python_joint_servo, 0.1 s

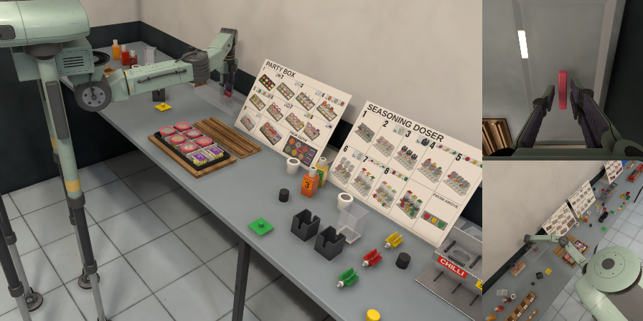R joints 7 96 -92 56 -84 91 -52, 848 239 57, 0 0 -100, 98 20 0, 28. Torso joints 617. Base. Camera 18 -1269 819, 44 71 -55, 87 -49 7
arm.servo_j([0.124, 1.673, -1.610, 0.982, -1.465, 1.596, -0.915])
arm.gripper.move(0.028)
torso.move(0.617)
base.move(0.000, 0.000, 0.000)

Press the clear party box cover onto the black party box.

arm.servo_j([0.125, 1.667, -1.613, 0.984, -1.468, 1.590, -0.914])
